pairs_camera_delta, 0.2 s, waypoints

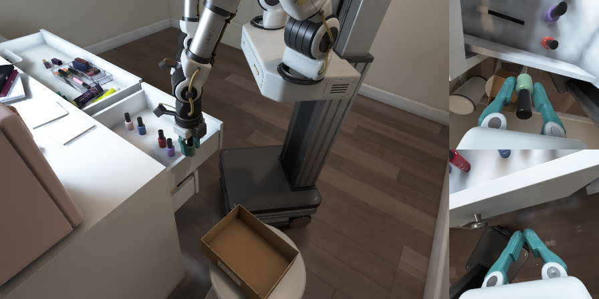R -184 -216 1013, -29 87 39, -80 -45 40, 0. L -93 -7 721, -5 71 71, 60 -55 59, 25. Camera 1252, 4 -71 -71

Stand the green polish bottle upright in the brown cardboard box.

L: position x=+39 y=+38 z=-19 rotation rx=-0.2 ry=+0.1 rz=-0.1 grip=-25
